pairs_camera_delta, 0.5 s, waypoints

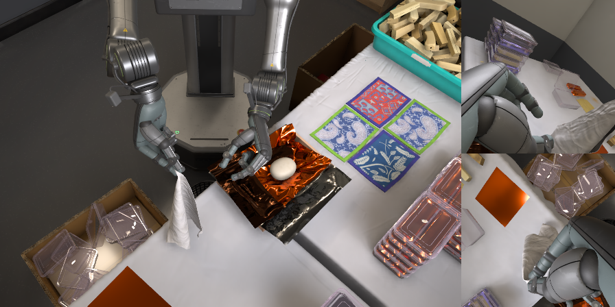R -124 33 879, 63 77 6, -55 39 74, 0, tips 15 47 149, 20 60 149, 7 54 74, -12 51 67, -26 50 60. L 1 42 1043, -73 68 0, -62 -66 41, 16, tips 18 -32 148, 18 -79 149, 7 -52 89, -12 -48 79, -25 -46 71. Camera 1842, 2 -55 -84

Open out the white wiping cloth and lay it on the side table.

R: position x=+10 y=-40 z=-44 rotation rx=-23.9 ry=-22.9 rz=-11.5 thumb thumb_x=+5 thumb_y=+18 thumb_z=-6 index index_x=+2 index_y=-15 index_z=-6 middle middle_x=+0 middle_y=+0 middle_z=+0 ring ring_x=-1 ring_y=+0 ring_z=+1 little little_x=+1 little_y=-1 little_z=+1 | L: position x=+16 y=-9 z=+5 rotation rx=-2.3 ry=-2.1 rz=+2.6 grip=-1 thumb thumb_x=+0 thumb_y=+0 thumb_z=+0 index index_x=+0 index_y=+0 index_z=+0 middle middle_x=+0 middle_y=+0 middle_z=+0 ring ring_x=+0 ring_y=+0 ring_z=+0 little little_x=+0 little_y=+0 little_z=-1
